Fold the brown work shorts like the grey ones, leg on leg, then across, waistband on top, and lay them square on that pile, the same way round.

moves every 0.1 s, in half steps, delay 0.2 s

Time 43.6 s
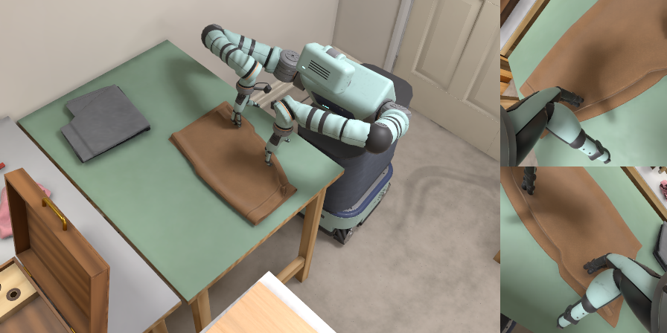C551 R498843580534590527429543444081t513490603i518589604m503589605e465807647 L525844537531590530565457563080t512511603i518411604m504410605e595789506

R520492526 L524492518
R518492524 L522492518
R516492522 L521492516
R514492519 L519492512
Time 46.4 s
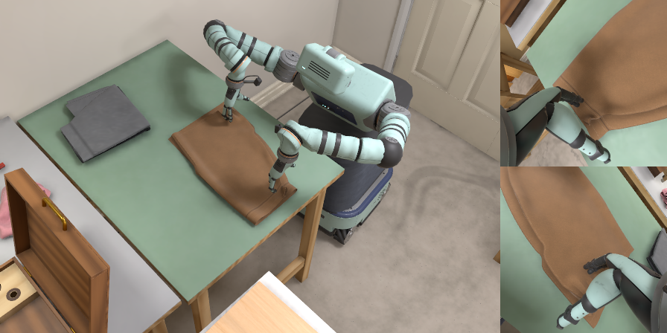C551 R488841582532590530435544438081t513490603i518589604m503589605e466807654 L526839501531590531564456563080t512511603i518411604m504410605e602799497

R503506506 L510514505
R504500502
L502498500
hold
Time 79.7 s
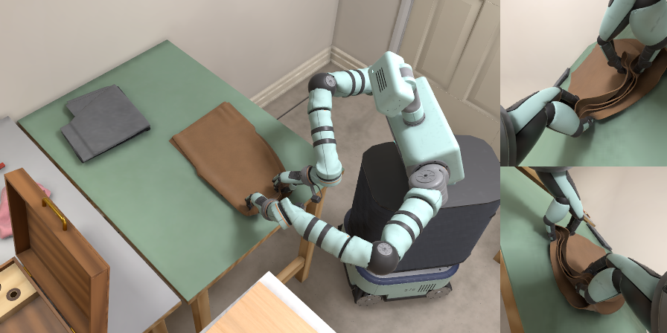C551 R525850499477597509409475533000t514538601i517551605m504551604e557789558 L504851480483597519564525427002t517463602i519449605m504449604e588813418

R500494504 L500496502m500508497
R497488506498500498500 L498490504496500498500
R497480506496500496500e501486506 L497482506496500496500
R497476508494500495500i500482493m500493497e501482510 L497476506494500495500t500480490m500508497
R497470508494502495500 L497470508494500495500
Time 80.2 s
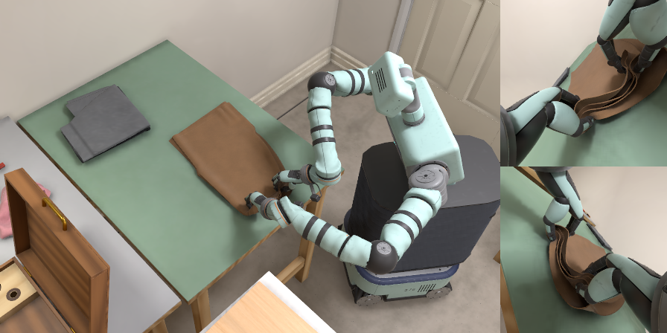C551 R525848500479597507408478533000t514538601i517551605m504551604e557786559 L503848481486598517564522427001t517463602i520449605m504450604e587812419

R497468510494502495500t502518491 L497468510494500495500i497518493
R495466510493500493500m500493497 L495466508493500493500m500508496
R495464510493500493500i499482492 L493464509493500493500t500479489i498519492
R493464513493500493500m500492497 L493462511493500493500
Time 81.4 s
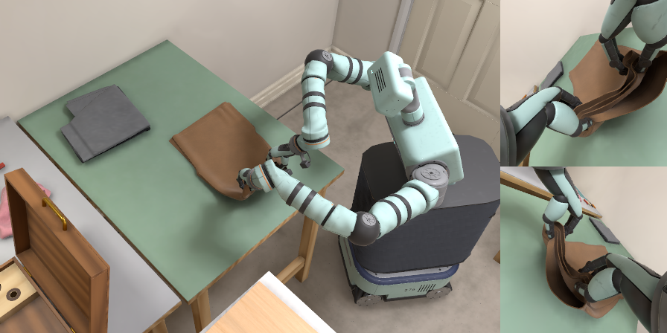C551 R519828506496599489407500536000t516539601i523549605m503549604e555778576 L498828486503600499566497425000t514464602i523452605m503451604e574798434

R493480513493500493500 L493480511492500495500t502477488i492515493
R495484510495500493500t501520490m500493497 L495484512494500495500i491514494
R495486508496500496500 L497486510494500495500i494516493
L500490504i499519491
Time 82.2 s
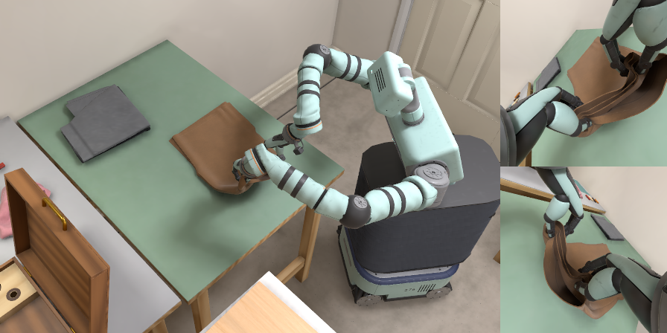C551 R517824508501599484407507536000t516539602i524549605m503548604e554778581 L496824489508599493566489425000t512464603i522453605m504451605e570794442

Ri493482492 Li494515493
Lt504476488m500510496
hold
hold
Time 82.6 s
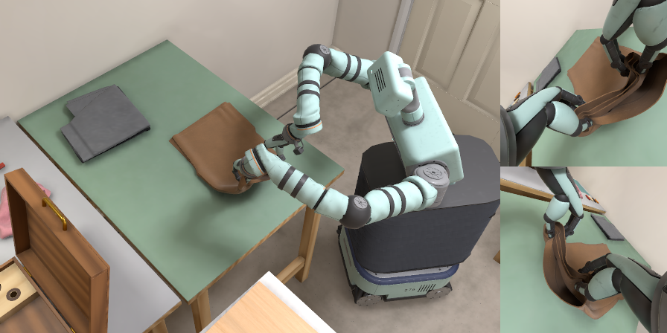C551 R517824508501599484407507536000t515539602i523549605m503548604e554778581 L496824489508599493566490426000t512464603i525455604m504451605e570794442

Lt504476487
Lm501511495
Li492514493
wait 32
B501499500
B505493500
R502496504 B512484500
B519475500
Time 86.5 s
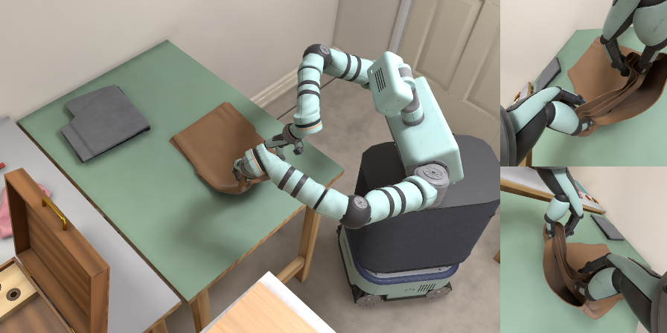C551 R516823509501599484407506536000t515539602i523549605m503548604e553778582 L494824490508599494566490426000t512464603i525455604m504451605e569794443

B526466500
B531459500
B535455499
B538451499
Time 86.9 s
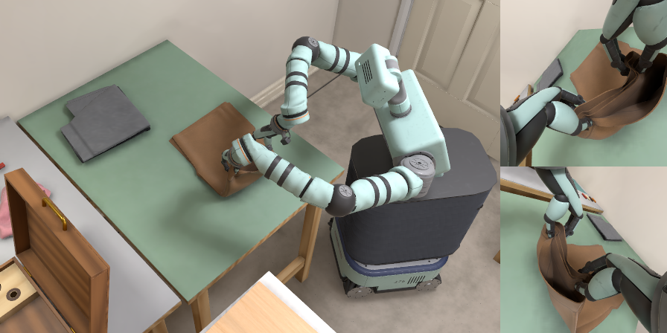C551 R504824522501599484407507536000t515539602i523549605m503548604e540778595 L482824502508599493566489426000t512464603i525455604m504451605e556795456

B539449500
B538449500
B537452499
B534456499
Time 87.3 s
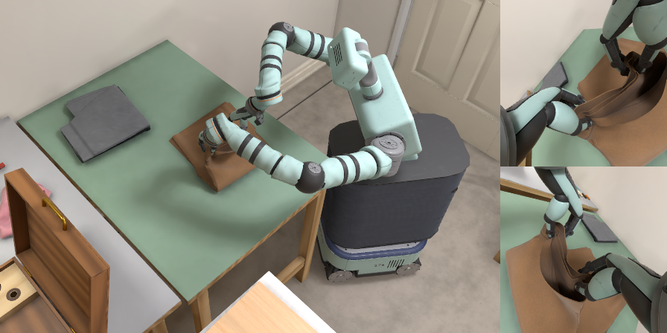C551 R484824542501599484407507536000t515539602i523549605m503548604e521778615 L462824523508599493566489425000t512464603i525455604m504451605e537794476

B530461500
B524468500
B518476500
B512484500
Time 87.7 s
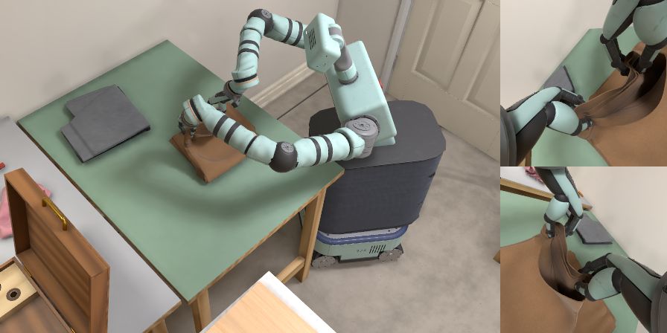C551 R468824558501599483407507536000t515539602i523549605m503548604e506777631 L447824539508599493566489425000t512464603i525455604m504451605e522794492

hold
hold
hold
hold
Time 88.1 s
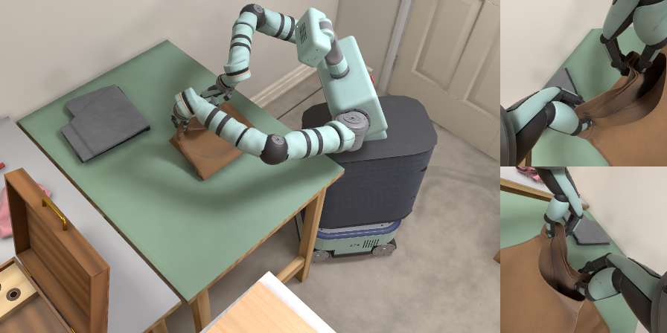C551 R465824562501599483407507536000t515539602i523549605m503548604e502777634 L443824542508599493566489425000t512464603i525455604m504451605e518794495

hold
hold
hold
hold
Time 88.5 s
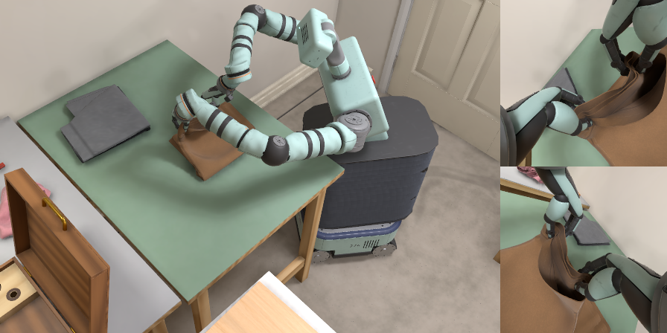C551 R465824562501599484407507536000t515539602i523549605m503548604e502778634 L443824542508599493566489425000t512464603i525455604m504451605e518795495

hold
R504498500 L506496501 B501499500
R506498499 L508498497 B502498500
R509498495 L509498495 B503496500
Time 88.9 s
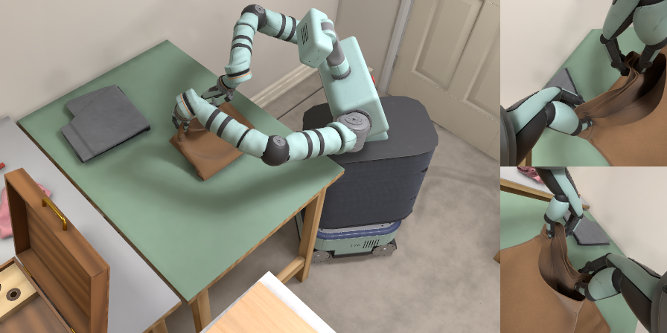C551 R466824561501599484407507536000t515539602i523549605m503548604e502778634 L444824542508599493566490425000t512464603i525455604m504451605e518794495

R513496491 L513496493 B505494500
R517496490 L517496490 B506492500
R519496488 L519496488 B507491500
R521496486 L521496486 B508490500
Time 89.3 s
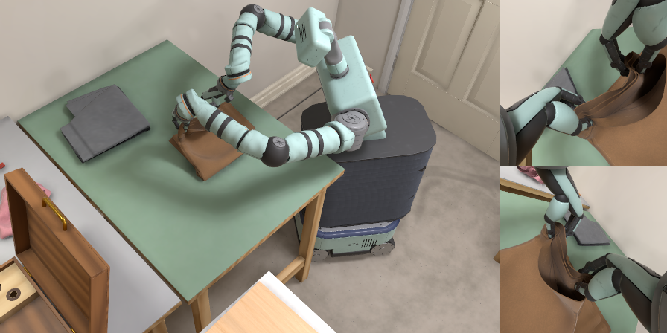C551 R466824561501599484407507536000t515539602i523549605m503548604e501777634 L444824542508599493566490425000t512464603i525455604m504451605e518794494

R522496484 L522496482 B509490500
R522498482 L522498482 B509489499
R524498482 L524496482 B510488499
R526496482 L526494482 B510488500
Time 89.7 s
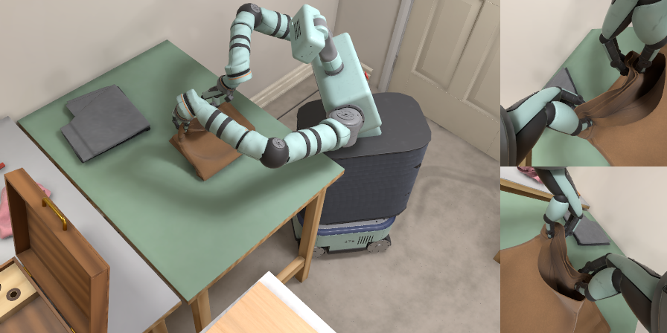C551 R466824561501599484407507536000t515539602i523549605m503548604e498777635 L444824542508599493566490425000t512464603i525455604m504451605e517795493

R524496484 L524496482 B510488500
R524496482 L524496480 B509489500
R522496484 L522496484 B509490500
R522498484 L521496486 B508491500
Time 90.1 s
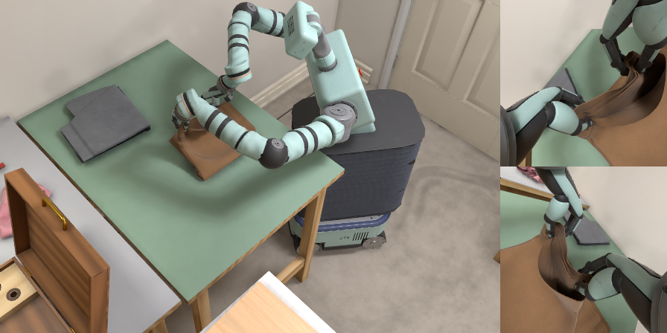C551 R466824562501599484407507536000t515539602i523549605m503548604e494776635 L444824542508599493566490425000t512464603i525455604m504451605e517795493

R517498488 L517496488 B507491500
R515496491 L515496489 B506493500
R513496495 L513494493 B505494500
R511496495 L511496495 B503496500
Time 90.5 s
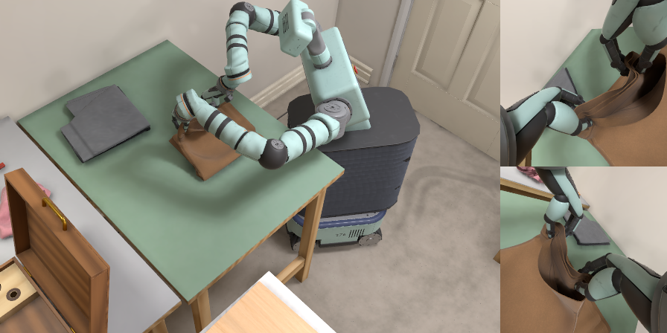C551 R465824562501599484407507536000t515539602i523549605m503548604e492776635 L444824542508599493566490425000t512464603i525455604m504451605e517795493

R506496499 L506496499 B501498500
R504496500
hold
hold
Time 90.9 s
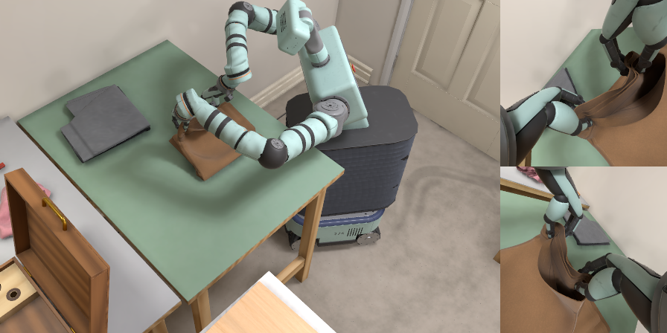C551 R466824562501599484407507536000t515539602i523549605m503548604e492775635 L444824542508599493566490425000t512464603i525455604m504451605e517795493

hold
R497498508498500498500 L497498506498500498500
R495500512496500498500 L495500512496500498500
R491504513494500495500 L491502515494500495500
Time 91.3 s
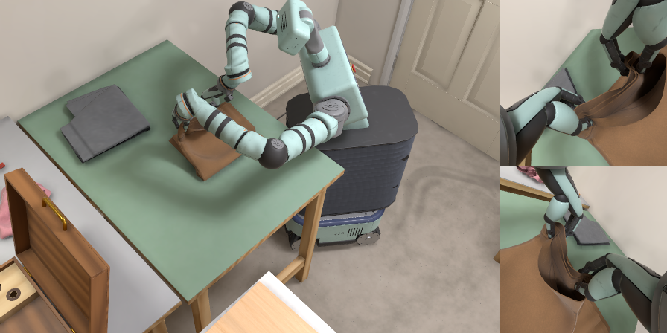C551 R465824562502599483407508536000t515539602i523549605m503548604e491776636 L443824542509599493566489425000t512464603i525455604m504451605e516795493

R489506515493500493500 L489504515495500493500
R486508519493498493500 L486506517493500493500
R484510521493498493500 L484508519491500493500
R484512521491500491500 L484510521491500493500
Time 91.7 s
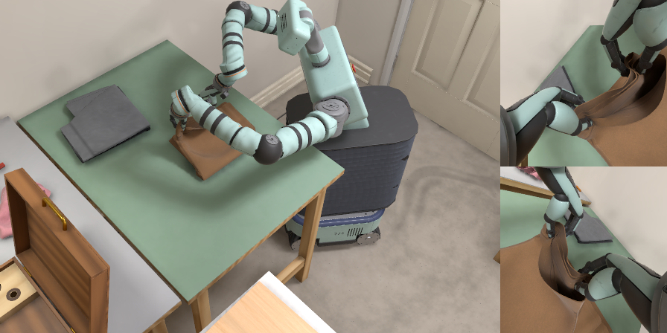C551 R463826565506597478407513535000t515539602i523549605m503548604e488778641 L441826545513598488565482426000t512464603i525455604m504451605e511794498

R484514519491500491500 L484514521491500493500
R484516519491500491500 L484516519491500491500
R486520521491500491500 L486518519491500491500
R486522521489500491500i493482492 L486522519489500491500
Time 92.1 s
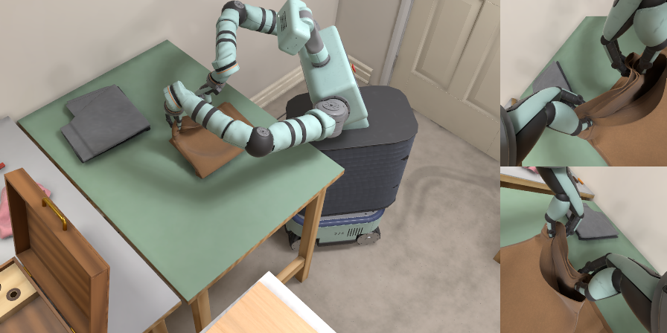C551 R459830568512595472408522534000t515539602i523549605m503548604e484783647 L437830549520596482564473428000t512464603i525455604m504451605e505794506

R486524519489500491500 L486524517489500491500
R488526517491500491500 L488524517491500493500
R491524513491500491500t501521489i491485493m501492497 L491524515491500493500t504475487
R493524511493500491500t501521488 L493522511491500493500
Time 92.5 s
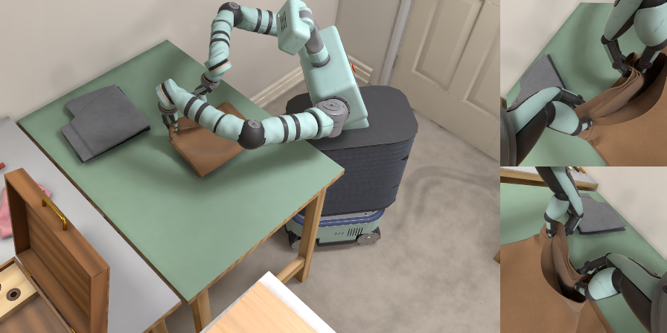C551 R455836572519592465410531532000t515539602i526547605m503548604e480790654 L434836553526593474561463430000t512464603i525455604m504451605e500796514

R493522511493500491500 L495520510493500493500
R495520510493500493500t502521488i492483492 L495518508493500493500
R497516508494500495500 L497516508494500495500
R499514506494500495500 L499514506496500496500i492515493
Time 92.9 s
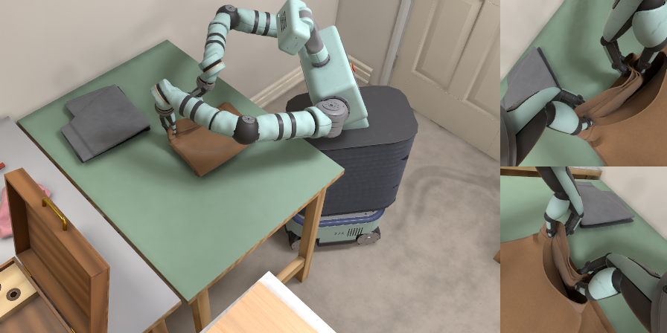C551 R454841574524588459413538530000t514540602i523548605m504548604e478795658 L432841554532589469559455433000t512464603i525455604m504451605e496798520

R500510504496500496500i495481491 L500510502496500496500
R500504504 L500504502i494517492
Li500520491
hold
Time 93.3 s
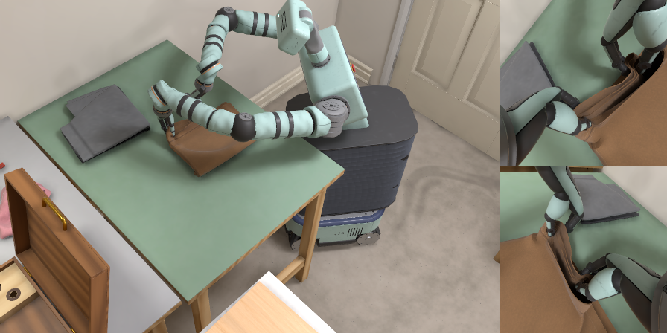C551 R453844574527586457414541529000t513540602i521549606m504548604e477798660 L431844555535588466558452434000t510463603i516452605m503451605e495800523

hold
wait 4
R502500502500498502500 L502500502502500502500
R500502502t502517491i496483493m500493497 L500502504t505479489i498517492m500509495
R498504504502500502500t500502498i497494497m500500499 L499502506502500502500t503494497i499506497m500502498
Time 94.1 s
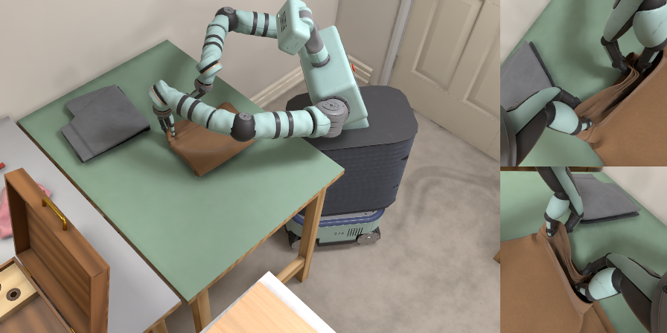C551 R453844575527586457414541529000t513540602i521549606m504548604e477798660 L431844555534588467558452434000t510464603i518452605m504451605e495800523

R496504504504500504500t500492502i498499499m500501500 L499504506504500504500t502504500i498500499m500501499
R496502504507500507500t500484503i499507500m501508501 L500504504507500507500t500512501i496493500m500494500
R496500502509500509500t501488503i499503500m501503501 L500500504511500509500t501508501i497497500m500498500
R498498502511500511500t500485501i499508500m500508500 L499498506511500511500t501512501i498492500m500493500
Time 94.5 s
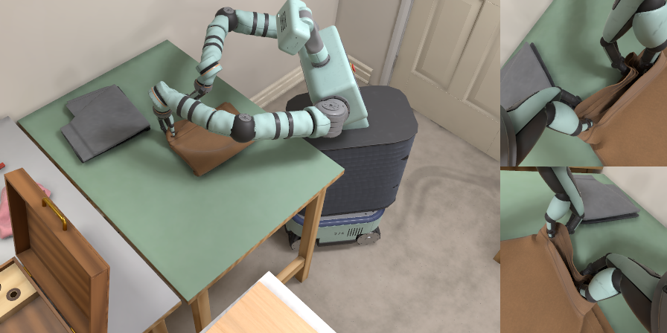C551 R451846575524588460412537530006t513532604i518550605m503551605e477798659 L430846556531590470559457432006t512469604i519450605m503450605e495801522

R498498504511500511500t500495500i500501500m500501500 L499498506511500511500t501506500i499496500m500498500
R493496505511500511500t500494500i500506500m500506500 L497498508511500511500t500507500i500493500m500493500
R491496507511500511500t500500499i500502500m500501500 L495498510511500511500t500501500i501498500m500498500
R491498509511500511500t500495500i500507500m500507500 L493496511511500511500t500506500i501494500m500493500
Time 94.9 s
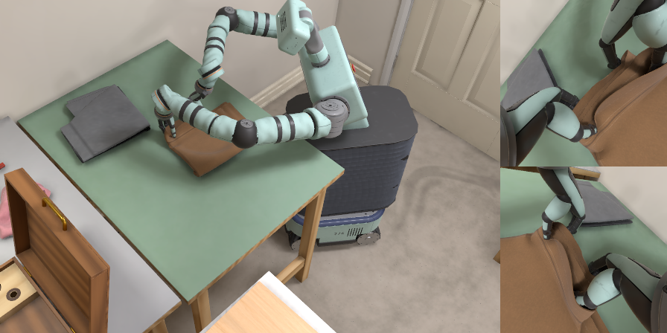C551 R450846576518593466410529532022t513521605i518556605m504556605e478795657 L429846557525594476562466429021t513478604i517444605m503445605e497803517

R491496509511500511500t500492500i500509500m500509500 L493494511511500511500t500508500i500492500m500491500
R491496509511500513500 L493496511511500511500
R491496509511500513500 L493496511511500511500
R491494509513500511500 L493494511513500513500e503508492
